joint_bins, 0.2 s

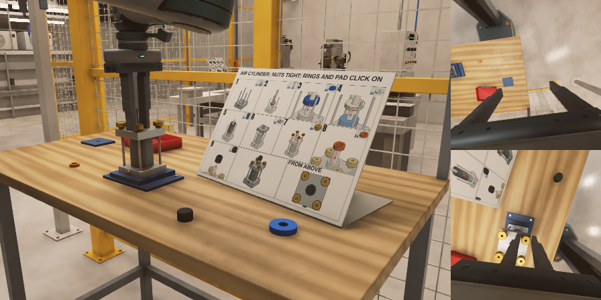R joints 66 55 -75 130 -104 95 159, 454 -260 986, 0 0 -100, -100 -6 0, 30. L joints 105 56 -75 97 -77 115 -134, 563 383 1297, 0 0 -100, 0 100 0, 128. Torso joints 814. Base. Camera -100 -953 1140, 76 60 -24, 62 -79 -1

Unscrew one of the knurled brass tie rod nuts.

128 127 128 128 129 128 129 60 128 128 128 128 128 128 128 255 128 128 128 128
